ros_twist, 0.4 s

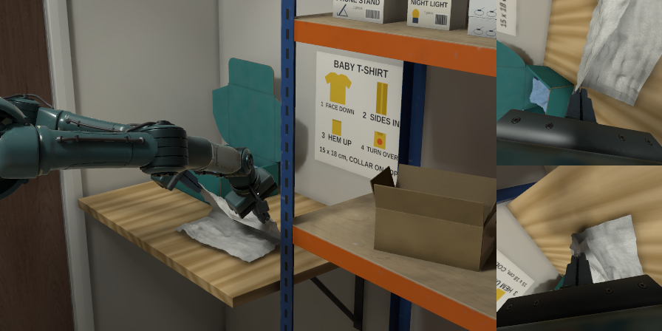R 716 -98 92, 54 23 -81, -84 11 -53, 2. L 682 134 107, 69 -1 -72, -72 -7 -69, 2. Base. Camera -283 -1379 754, 57 76 -31, 80 -60 -1

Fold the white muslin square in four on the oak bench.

right_twist: {linear: {x: -0.025, y: -0.002, z: -0.045}, angular: {x: 0.00, y: 0.17, z: 0.03}}
right_gripper: {position: 0.002}
left_twist: {linear: {x: -0.043, y: -0.006, z: -0.052}, angular: {x: 0.01, y: 0.06, z: -0.01}}
left_gripper: {position: 0.000}
cmd_vel: {linear: {x: 0.000, y: 0.000}, angular: {z: 0.000}}
